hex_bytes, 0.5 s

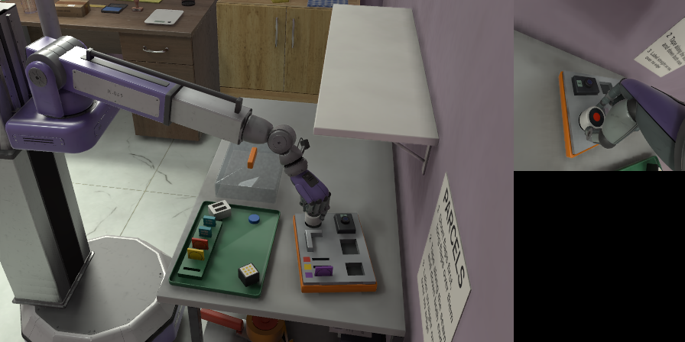R 160 926 1061, 0 100 0, 76 0 -65, 20, tips 16 17 122, 16 71 123, 7 33 70, -8 28 65, -17 31 57. Base. Camera 997, 0 59 80, 100 0 0

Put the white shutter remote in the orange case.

7FA81A864800800800F4B800800800800800800800800800800800800800800800800800800
